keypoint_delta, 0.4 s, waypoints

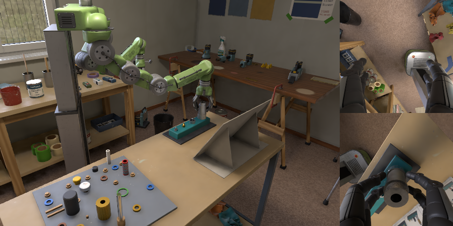R 215 632 1369, 0 100 0, 99 0 -13, 42, tips 19 -29 146, 18 29 147, -18 29 146, -18 -30 147. L -207 584 1779, 0 100 0, 25 0 -97, 126, tips 18 74 147, 18 -74 147, -18 -74 147, -18 74 147. Base. Camera 751, 1 44 90, 100 -2 0

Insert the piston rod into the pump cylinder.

R501441497511500498489500501t500506500i500493500m500494500r500507500 L500500501 B500500500
